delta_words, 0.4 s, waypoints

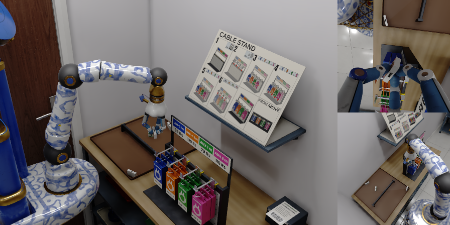R -50 998 1416, -5 100 -1, 97 5 23, 7, tips 0 -16 146, 8 6 143, -7 6 144. Base. Camera 1290, 0 54 84, 100 0 0

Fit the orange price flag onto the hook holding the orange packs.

R right 55 up 14 near 138 tipaway 4 ccw 21 tipleft 2 close 7t500507497i496496497m504495497
